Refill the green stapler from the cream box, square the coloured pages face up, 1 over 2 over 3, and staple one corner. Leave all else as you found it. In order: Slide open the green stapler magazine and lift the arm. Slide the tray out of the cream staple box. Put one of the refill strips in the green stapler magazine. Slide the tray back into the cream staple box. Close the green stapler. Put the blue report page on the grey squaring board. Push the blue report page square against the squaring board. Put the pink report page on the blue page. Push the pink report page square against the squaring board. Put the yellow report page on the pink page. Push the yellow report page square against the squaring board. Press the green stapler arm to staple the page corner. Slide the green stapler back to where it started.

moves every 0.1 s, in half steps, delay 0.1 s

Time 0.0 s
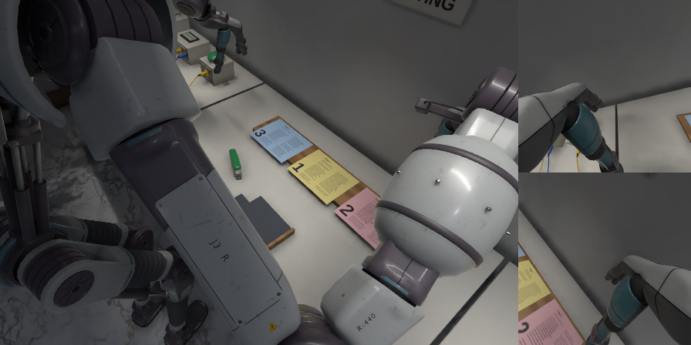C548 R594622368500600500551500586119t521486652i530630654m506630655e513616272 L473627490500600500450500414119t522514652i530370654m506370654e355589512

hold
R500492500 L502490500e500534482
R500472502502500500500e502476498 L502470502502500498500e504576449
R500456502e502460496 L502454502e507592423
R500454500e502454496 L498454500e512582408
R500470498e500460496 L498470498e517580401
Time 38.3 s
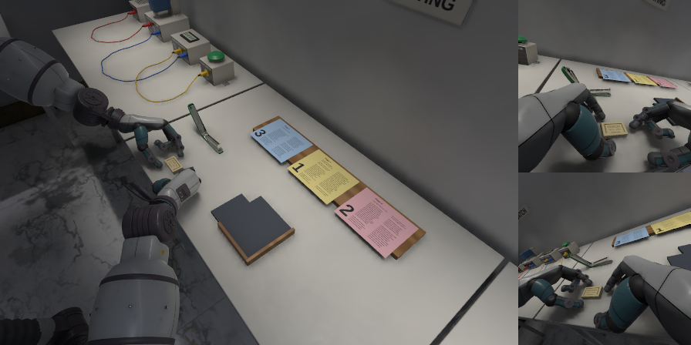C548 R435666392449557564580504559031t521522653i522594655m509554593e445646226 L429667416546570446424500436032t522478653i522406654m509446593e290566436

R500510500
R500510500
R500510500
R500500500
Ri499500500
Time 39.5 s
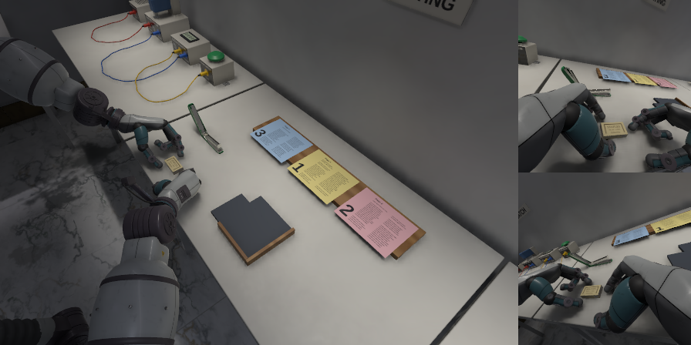C548 R435667392449557564580504559031t521522653i521594655m509554593e444647227 L429667416546570446424500435029t522476653i522408654m509446593e291566436

Lt499496500i500504500
Lt500499500i500501500
Lt500496499i500504499m500500499
Lt500495499i500504499m500501496
Li501505499
Lt500497500i500503500m500500496
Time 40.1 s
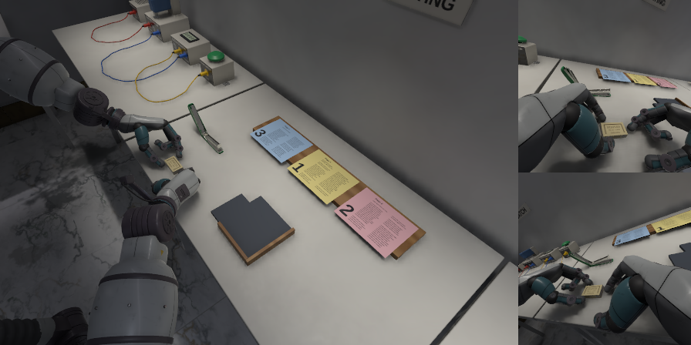C548 R435666393449557564580504559031t521522653i521594655m509554593e444647227 L429667416546570446424500435019t522470653i522414654m509446590e291566436

Lt500500501i500499501m500499504
Lt500498500i500500501
Lt499497500i500502501
Lt499496500i500503500m500500501
Li500504500
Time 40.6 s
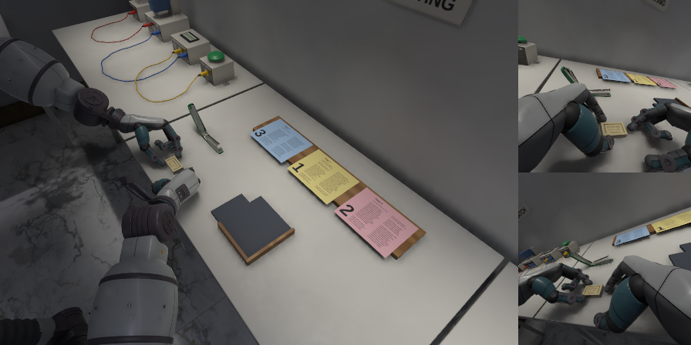C548 R435666393449557564580504559031t521522653i521594655m509554593e444647227 L429667416546570446424500435016t522467653i523415655m509446593e291566436

Lt500499500i500503500m500500499
Lt501496499i501506499m500500496
hold
Lt500494499m500500496
Lt500496499i500503499m500500496
Lm500500496
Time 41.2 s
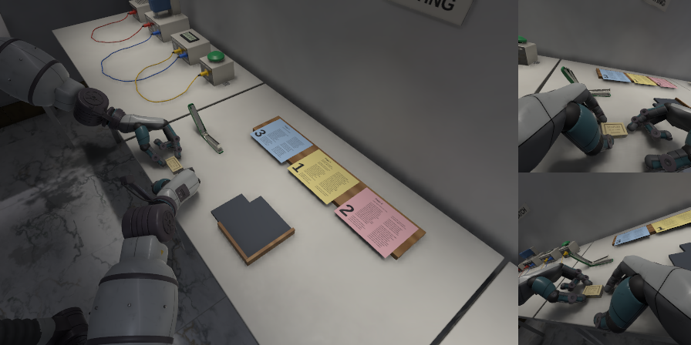C548 R435667393449557564580504559031t521522653i521594655m509554593e444647227 L429667416546570446424500435014t522466653i523417655m509446588e291566436

hold
hold
R498500502
R497500506
R495500507
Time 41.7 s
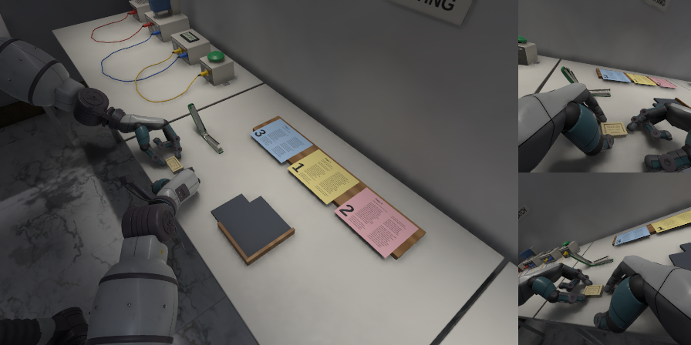C548 R434666393449557564580504559031t521522653i521594655m509554593e444647227 L429667416546570446424500435015t522466653i523417655m509446585e291566436

R495500507
R496502504
R496500504
R496500504
R496500504
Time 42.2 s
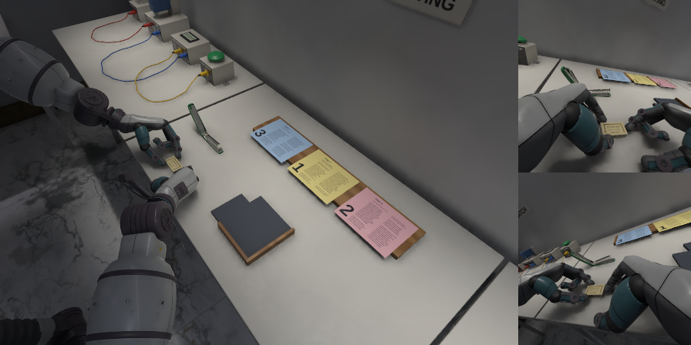C548 R433666395449557564580504559031t521522653i521594655m509554593e443648229 L429667416546570446424500435015t522466653i523417655m509446585e291566436

R496500504
R496500504
R496500504
hold
R500500500 L500500500
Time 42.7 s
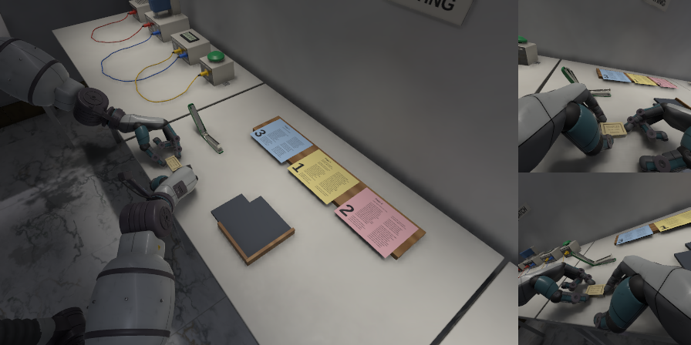C548 R433667395449557565581504559031t521522653i521594655m509554593e442648230 L429667416546570446424500435014t521466653i523416655m509446585e291566436

hold
hold
R500500500
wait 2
R514498498
R526496499
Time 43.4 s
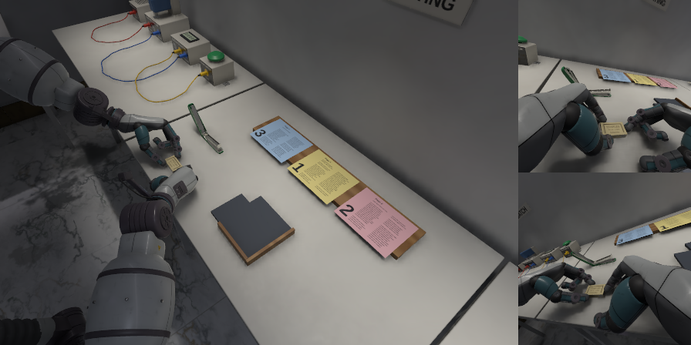C548 R433666395449557565580504559031t521522653i521594655m509554593e443648229 L429667416546570446424500435014t521466653i523416655m509446585e290566436

R529498509502502500500
R522502520506506499500
R513504527508506499500
R505504530506506497500
R497502530504504498500
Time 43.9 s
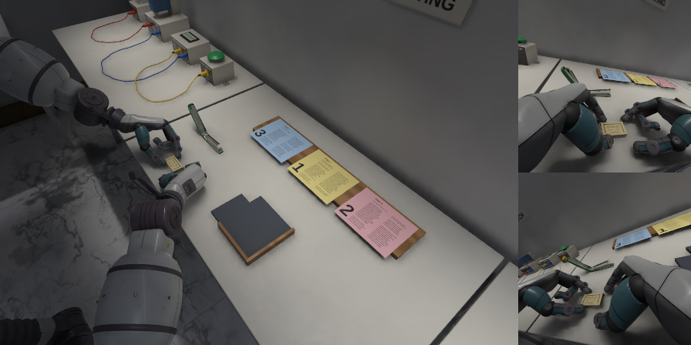C548 R439666400452555569582501557031t521522653i521594655m509554593e441649233 L429667416546570446424500435014t521466653i523416655m509446585e290566436

R487502526
R490500515
hold
hold
hold
Rt500503500i500497500
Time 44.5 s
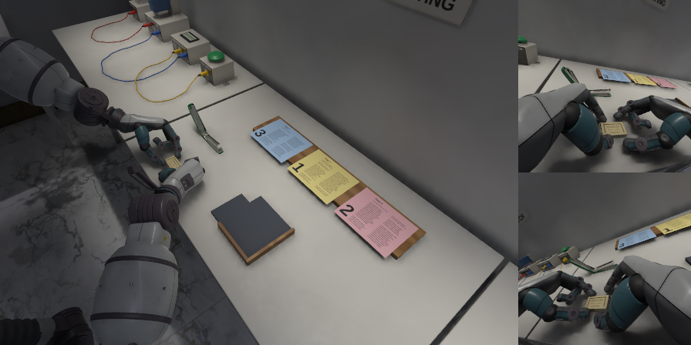C548 R437667404453554569583500556031t521522653i521594655m509554593e438650236 L429667416546570446424500435014t521466653i523416655m509446585e290566436

Rt500505500i500495500
hold
Rt500504500i500496500
Rt500501500i500498500
Rt501505499i501494499m500500498
Rt500501500i500499500m500501500
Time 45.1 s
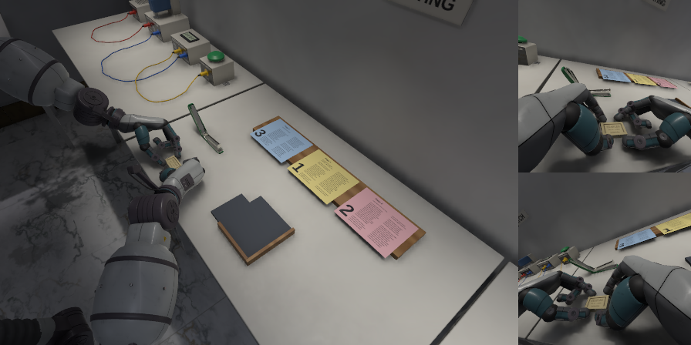C548 R437667404453554569583501556023t521528653i522588655m509554593e438650236 L429667416546570446424500435014t521466653i523416655m509446585e290566436

Rt500501500i500498500
Rt500504500i500496500m500500499
Rt500500501i500499500m500500501
Rt500499500i500502500
hold
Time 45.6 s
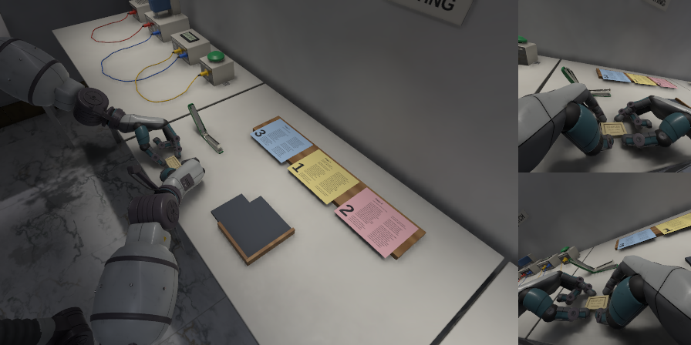C548 R437667404453554569583501556019t521530653i523585655m509554593e438650236 L429667416546570446424500436014t521466653i523416655m509446585e290566436

Rt500499500
Rt500504500i500497500
Rt500505500
Ri500496500
Rt500501500i500499500
Rt500504499i500496499m500500497
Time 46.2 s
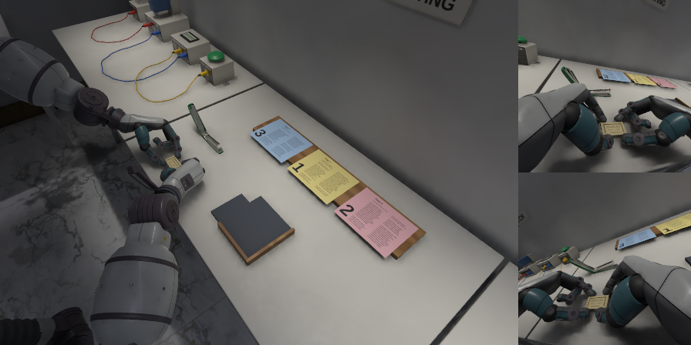C548 R437667404453554569583501556016t521533653i523584655m509555593e438650236 L429667416546570446424500435014t521466653i523416655m509446585e290566436

Rm500499496
Rm500499496
Rm500500496
Rm500500496
Rm500500496
Rm500500497
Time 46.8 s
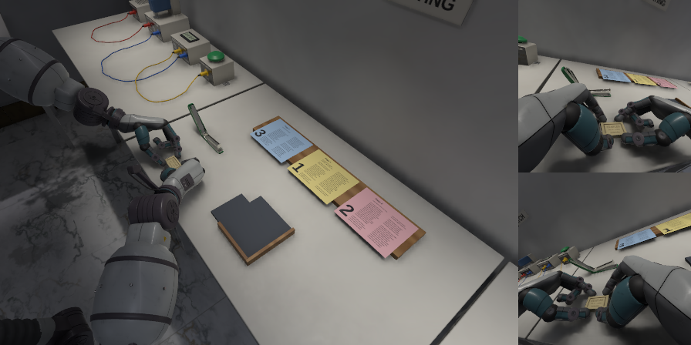C548 R437667404453554569583501556014t521534653i523583654m509554586e438650236 L429667416546570446424500435014t521466653i523416655m509446585e290566436

Lt500498500i500502500
Rt500504499i500496499m500501499 Lt499500500i500501500
Rm500501499 Lt500501500i500499500
hold
Rm500500499 Lt500501500i500499500
Lt500502500i500498500
Rm500500499
Rm500500499 Lt500502500i500499500
Rt501505499i501495499 L496500504t500501500
Rm500500499 L491502511
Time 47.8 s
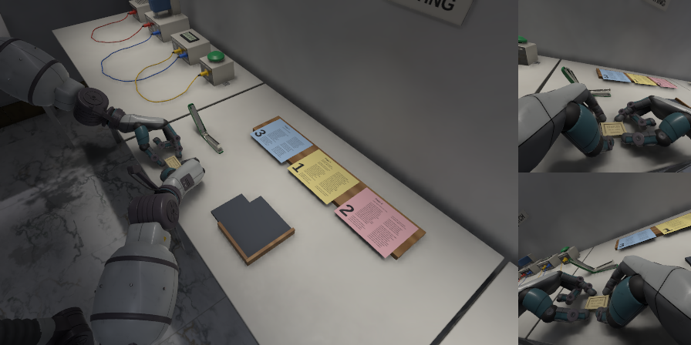C548 R437667404453554569583501556015t521534653i523583654m509555582e438650236 L429667416546570446424500436019t521469653i523413655m509446585e290566436

L489502513t500501500m500500502
Lm500500505
hold
hold
Lt499499500i500502500m500500504
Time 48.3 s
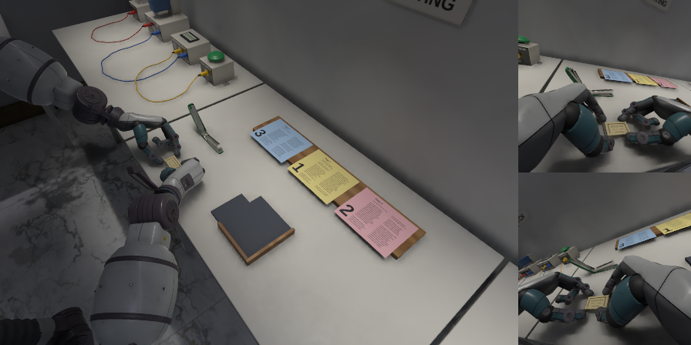C548 R437667404453554569583501556015t522534653i523583654m509555581e438650236 L427667418546570446424500436020t522470653i523413655m509446590e289566435

Lt499496500i500505500
hold
Lt499496500i500505500
Lt499500500i500502500
Lt500496499i501505499m500500498
Lt500497499i501504499m500501496
Lt500496499i501505499
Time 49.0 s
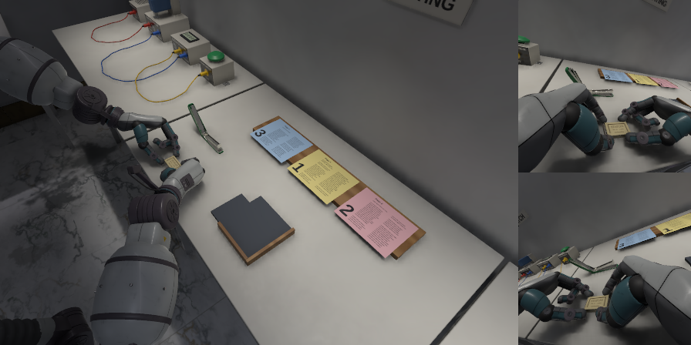C548 R437667404453554569583501556015t522534653i523583654m509555581e438650236 L427667418546570446424500435015t522467653i523418655m509446592e289566435

Lm500500496
hold
Lm500499497
hold
L500500500
L500500502
L498500502
L496500504
